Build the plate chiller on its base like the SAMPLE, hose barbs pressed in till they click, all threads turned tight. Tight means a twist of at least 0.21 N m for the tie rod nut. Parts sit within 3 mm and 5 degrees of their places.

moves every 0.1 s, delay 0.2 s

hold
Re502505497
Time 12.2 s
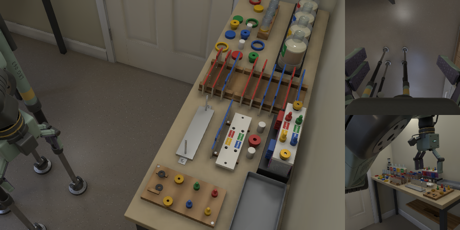C551 R420660345500600500447500415120e333622335

Re505512492
Re505512492
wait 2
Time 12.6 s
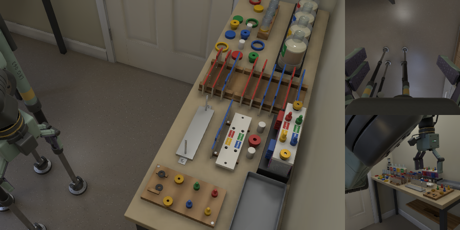C551 R420660345500600500447500415120e334624334

hold
B500502500
B500504499
B499507498
B499510497
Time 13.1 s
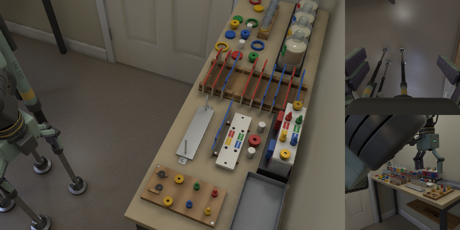C551 R420660345500600500447500415120e335626333

B499512497
B499515497
B499517496
B499520495
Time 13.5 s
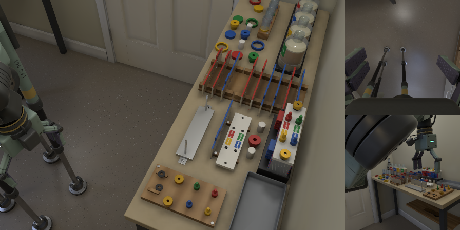C551 R421660348500600500446500416120e336626336

B499522495
B499524494
B498525494
B498528493
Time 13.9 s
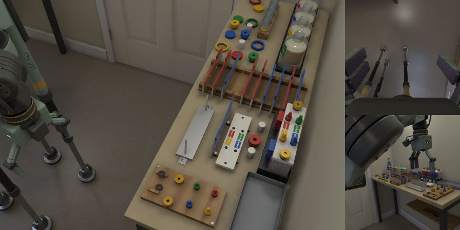C551 R424660354500600500445500417120e339626344

B498530493
B498533492
B498534492
B498536491
